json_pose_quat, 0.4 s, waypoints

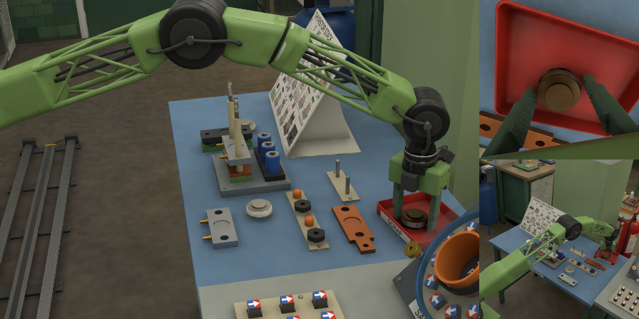R 1098 -282 14, 0 1 -100, 64 -77 -1, 68. Base. Camera 592 -1401 793, 11 88 -46, 99 -16 -5
{"arm": {"position": [1.098, -0.282, 0.014], "rotation": [0.004, -0.941, -0.338, -0.001], "gripper": 0.068}, "base": [0.000, 0.000, 0.000]}

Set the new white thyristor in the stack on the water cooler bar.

{"arm": {"position": [1.096, -0.282, 0.049], "rotation": [0.004, -0.940, -0.342, -0.001]}}
